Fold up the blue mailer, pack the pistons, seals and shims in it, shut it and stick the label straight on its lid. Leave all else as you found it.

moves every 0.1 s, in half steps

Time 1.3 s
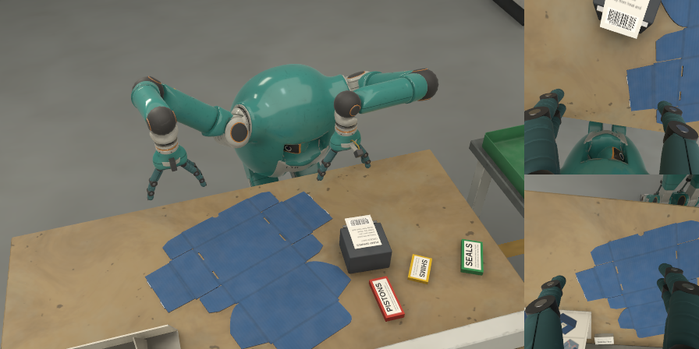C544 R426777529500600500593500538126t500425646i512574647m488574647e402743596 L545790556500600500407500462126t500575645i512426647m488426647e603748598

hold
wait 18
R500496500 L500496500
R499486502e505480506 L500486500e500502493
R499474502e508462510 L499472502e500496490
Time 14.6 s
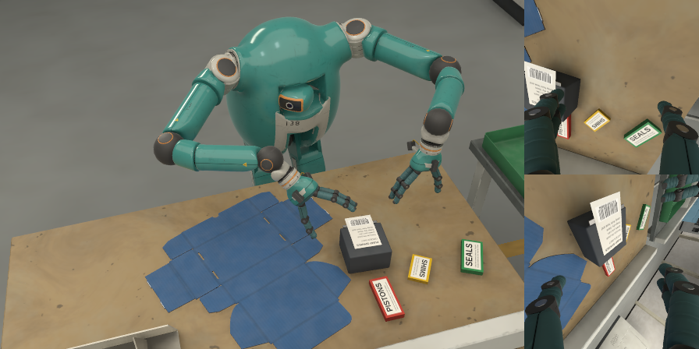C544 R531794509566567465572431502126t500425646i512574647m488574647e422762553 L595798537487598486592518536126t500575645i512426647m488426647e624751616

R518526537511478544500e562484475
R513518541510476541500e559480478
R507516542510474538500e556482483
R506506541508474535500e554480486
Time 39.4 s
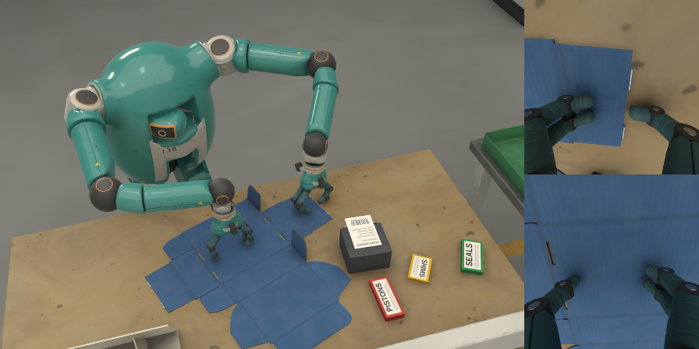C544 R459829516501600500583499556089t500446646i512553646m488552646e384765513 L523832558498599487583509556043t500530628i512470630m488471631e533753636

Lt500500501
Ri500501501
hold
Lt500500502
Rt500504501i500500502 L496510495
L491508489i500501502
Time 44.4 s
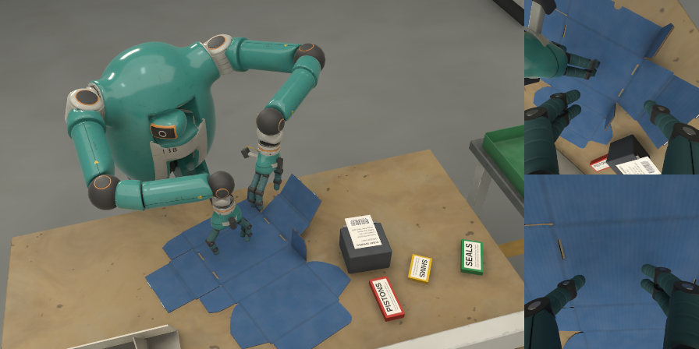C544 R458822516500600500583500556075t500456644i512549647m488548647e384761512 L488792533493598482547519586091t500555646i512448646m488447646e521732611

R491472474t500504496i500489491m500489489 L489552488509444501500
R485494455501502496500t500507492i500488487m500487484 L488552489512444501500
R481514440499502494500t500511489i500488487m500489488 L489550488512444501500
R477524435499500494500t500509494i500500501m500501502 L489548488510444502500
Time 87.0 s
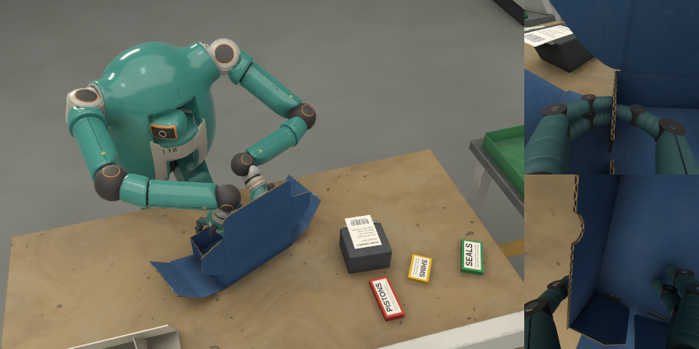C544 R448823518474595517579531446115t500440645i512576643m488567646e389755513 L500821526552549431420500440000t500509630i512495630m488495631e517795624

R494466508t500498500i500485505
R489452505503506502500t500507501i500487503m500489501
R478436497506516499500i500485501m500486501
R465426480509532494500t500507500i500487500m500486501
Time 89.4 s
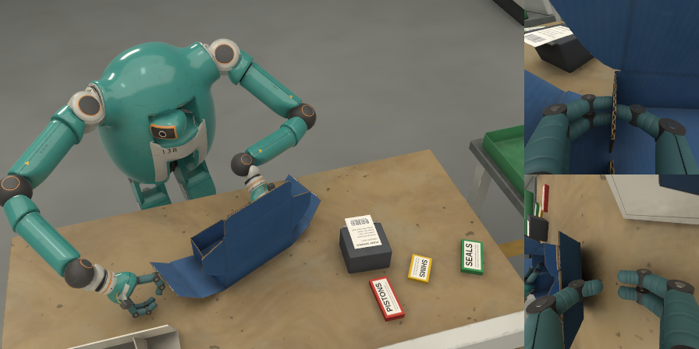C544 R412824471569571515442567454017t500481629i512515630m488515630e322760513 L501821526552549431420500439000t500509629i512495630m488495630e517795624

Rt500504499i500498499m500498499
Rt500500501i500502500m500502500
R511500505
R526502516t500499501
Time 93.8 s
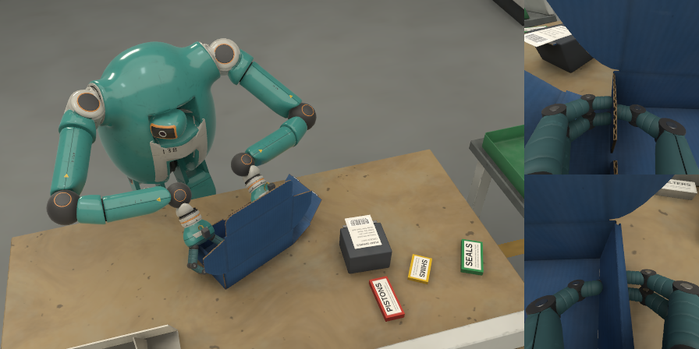C544 R450825494540574446422497438022t500480627i512520628m488519628e355771508 L501821526553549431421500439000t500509629i512494630m488494630e517795624

Rt500506498i500493499m500494499
Rt500506498i500493499m500494499
Rt500506498i500493498m500494498
Rt500506498i500493498m500494498
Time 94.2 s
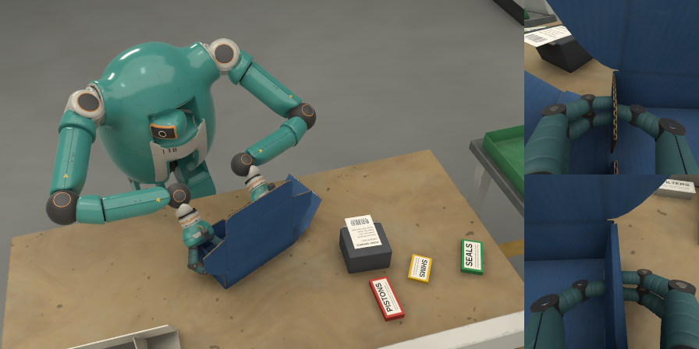C544 R449825494540574446422497438012t500486626i512515628m488515628e354771508 L501821526553549431421500439000t500509629i512494630m488494630e517795624

Rm500494498
Rt500507497i500491497m500491497
Rt500507497i500490496m500491497
R504502505t500507497i500490496m500490497
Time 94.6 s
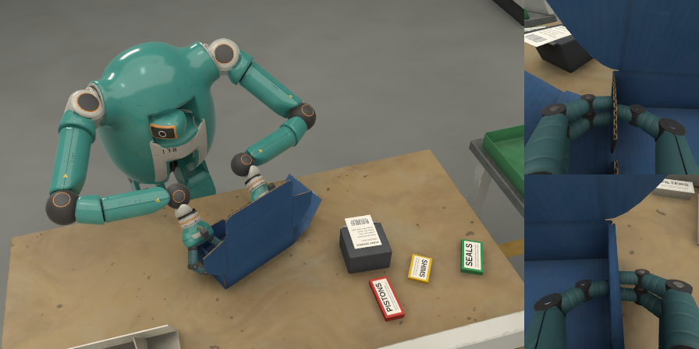C544 R449826493539574446422496438006t500489626i512513628m488512628e354771508 L501821526553549431421500439000t500509629i512494630m488494630e517795624

R502508501t500508497i500489496m500490496
R498514499m500490496e494518505
R497514498t500508496m500490496
hold
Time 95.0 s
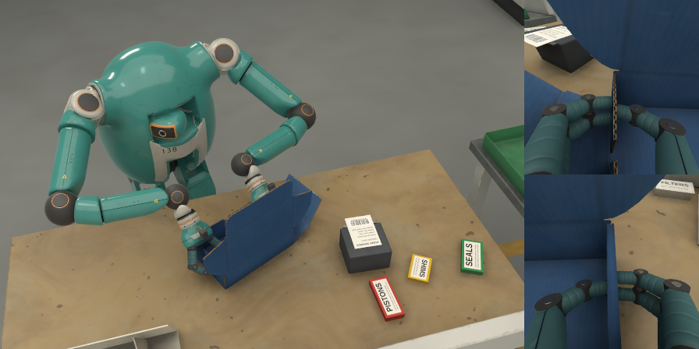C544 R449826493540574446422497437005t500489627i512511628m488511628e353773509 L501821526553549431421500439000t500509629i512494630m488494630e517794624

hold
R498522499t500508496i500491496m500492496
R500528500t500506497i500492497m500493497e500528507
R500532500i500494498m500494498e500536510
R498534499t500505498i500495499m500495499e500532510
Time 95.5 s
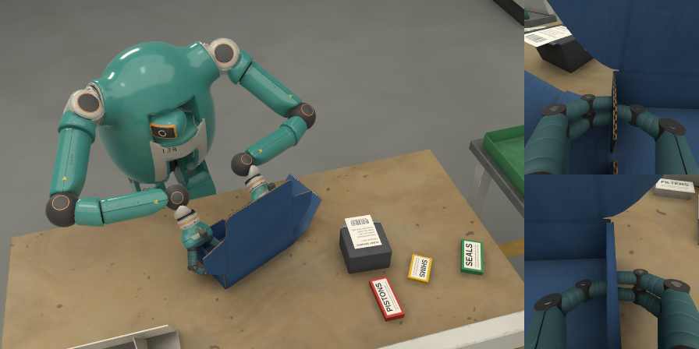C544 R449826493540574446422497438005t500489627i512511628m488511628e352776510 L501821526553549431421500439000t500509629i512494630m488494630e517794624

hold
R498532499t500504498m500496499
R498530499t500504499i500496499
Rm500496499
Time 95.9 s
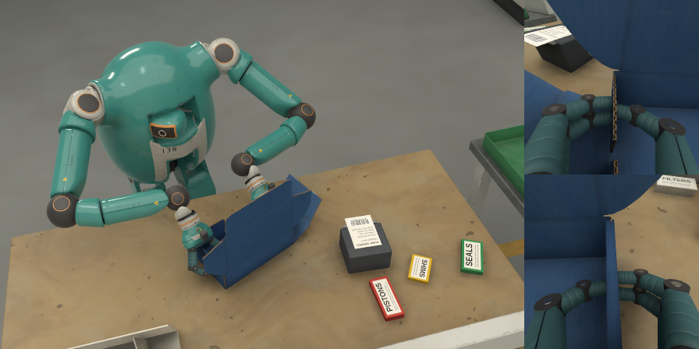C544 R449827493540575447422497438005t500489627i512511629m488511628e353777510 L501821526553549431421499439000t500509629i512494630m488494630e517794624

hold
Rt500503499
hold
R498528499
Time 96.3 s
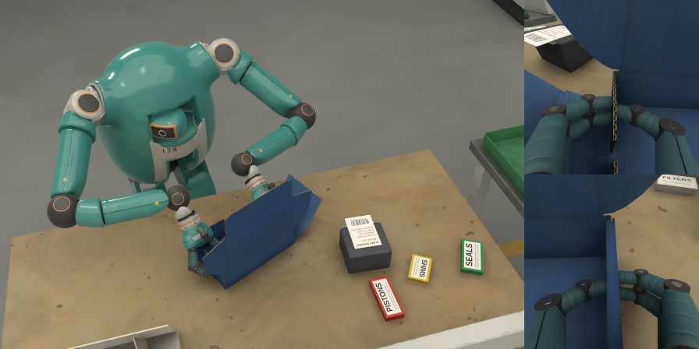C544 R449827493539575447422497438005t500489627i512512629m488511629e353777510 L501821526553549431421499439000t500509629i512494630m488494630e517794624

R498532499e496526509 L498510499
R498534499e495532511
hold
Rt500502500i500498500m500498500
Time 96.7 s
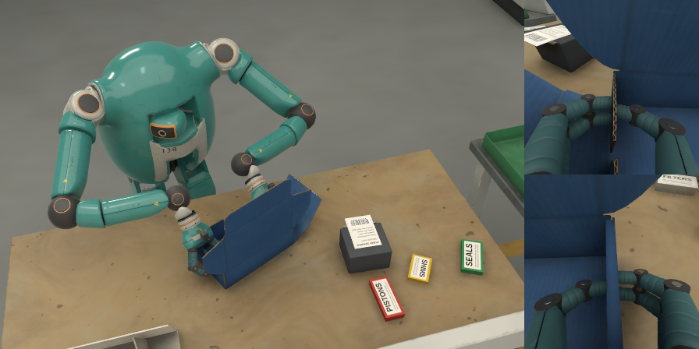C544 R449827493539575447422497438005t500489627i512512629m488511629e353779511 L501821526553550431421499439000t500509629i512494630m488494630e517794624

Rt500501500i500499500m500499500
Rt500499500i500501500m500501500
Rt500497500i500502500m500502500
Rt500495501i500503500m500504500
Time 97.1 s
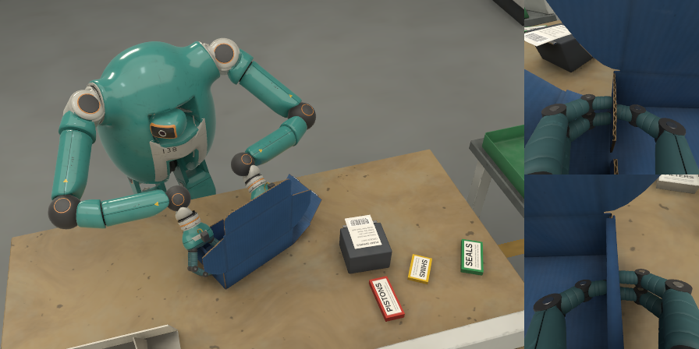C544 R449828494539576448422497437008t500488627i512513629m488513629e353779511 L501821526553550431421499439000t500509629i512494630m488494630e517795624

Rt500491501i500507500m500507500
Rt500490502i500511501m500511501
Rt500491501i500508501m500508501
Rt500495502
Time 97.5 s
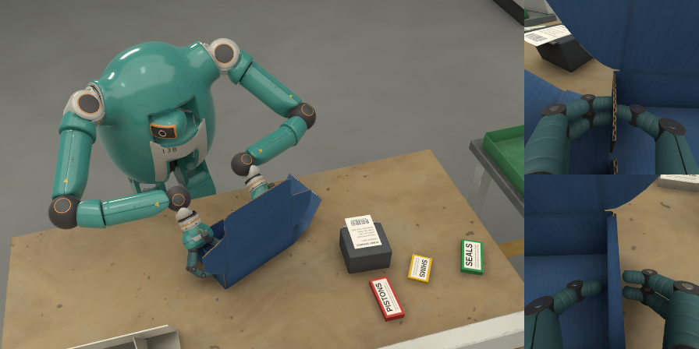C544 R449828494539577449422497437027t500478629i512522630m488522630e353779511 L501821526553550431421499439000t500509629i512494630m488494630e517795624

Rt500497501
hold
hold
R496526492490502500500t500499500i500502501m500502501
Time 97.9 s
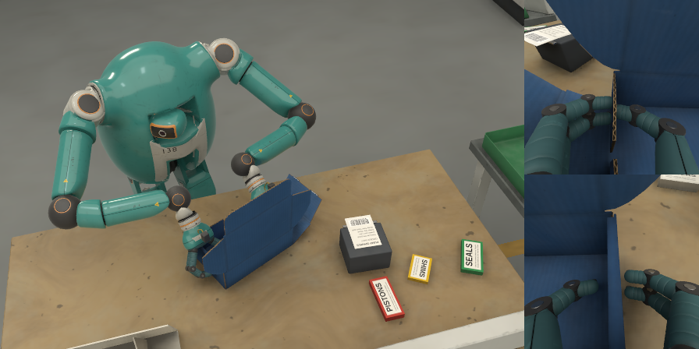C544 R449828494538577448422497437032t500475630i512524630m488523630e353779511 L501821526553550431421500439000t500509629i512494630m488494630e517794624

R492526490484502509500t500499500e506532512
R489526488477500516500i500501500e513542516
R488524486476500517500e515542518
R491524489480502515500e511536515
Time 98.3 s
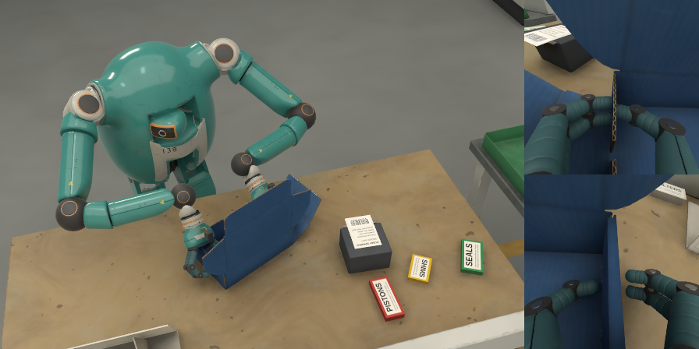C544 R447828492529575441424480438034t500474630i512525631m488525631e356782512 L501821526553550431421500439000t500509629i512494630m488494630e517794624

R493524493485502507500
R498522496493500495500t500501500m500499500
R503520502503500485500t500503499i500498499m500497499 Lt500487490i500507497
R505514503508502479500t500503500i500498500m500497500e474530513
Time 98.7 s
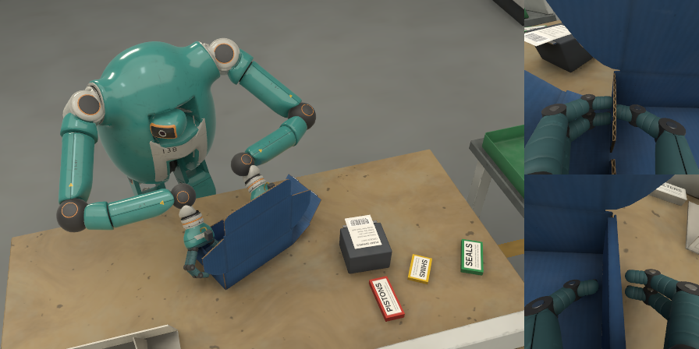C544 R447828492531576443424484438031t500476629i512524630m488524631e356784513 L501821526553550431421500439000t500509629i512494630m488494630e517794624

R508510506510502475500t500504500i500495500m500495500e471536517
R507506505508502479500t500503500m500495500e476532517
R503506502504500488500t500503500i500495500m500495500e485522511
Rt500503500
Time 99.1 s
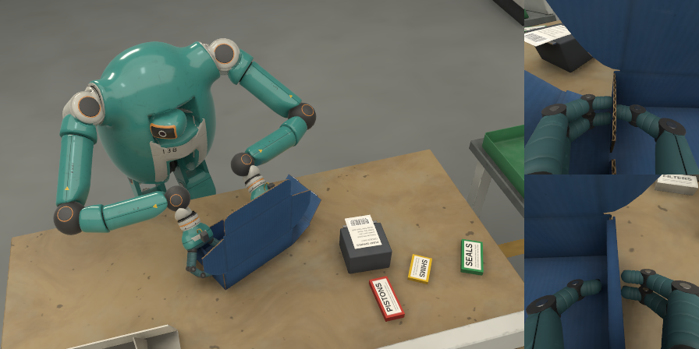C544 R448828493539576448422497437022t500479629i512519630m488518631e352789515 L501821526552550431420500439000t500509629i512494630m488494630e517794624

hold
Rt500500499m500498499
Rt500503500i500495500m500495500 L501508498t500492495i500504499m500507496
Rt500503500 L501504498498500499500t500499500i500501500m500501500e494512505
Rt500504500i500495500m500495500 L502502497500500500500t500501500i500499500m500499500e492514504
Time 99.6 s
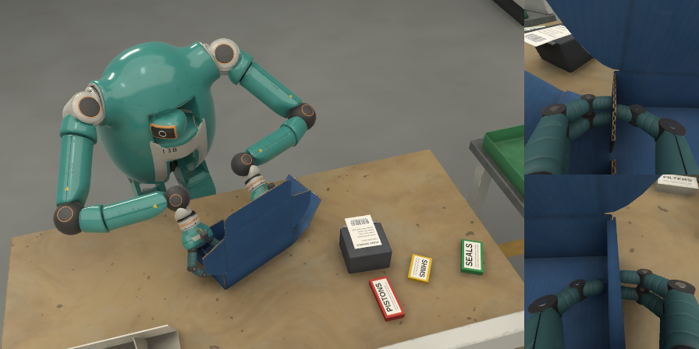C544 R448827493540575447422497437015t500482629i512515630m488514631e352789515 L501821526552550431420500439000t500510630i512494630m488494631e516795624

Rt500504500i500495500m500495500 Lt500503500i500497500m500497500
Rt500504500i500501500m500500499 L500498500t500504499i500496499m500496499
Rt500504500i500501500m500501500 L495484507t500507501i500492500m500491500e493514507
Rt500504500 L492472511t500511501i500487500m500487500e486524510
